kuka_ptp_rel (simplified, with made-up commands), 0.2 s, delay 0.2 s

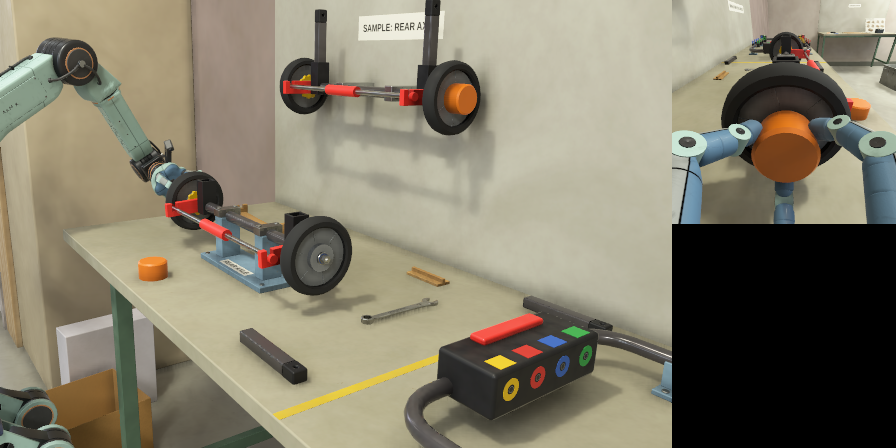R joints -20 40 95 -73 96 -91, 476 -64 108, 3 -99 -14, -86 5 -50, 48, tips 0 -29 145, 28 16 146, -30 17 146. Torso joints 157. Base. Camera -91 -1442 422, 57 78 -25, 81 -59 2

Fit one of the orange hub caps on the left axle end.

PTP_REL {A1 0.08, A2 1.28, A3 -0.34, A4 -0.90, A5 1.37, A6 0.49}
GRIP(32.6)
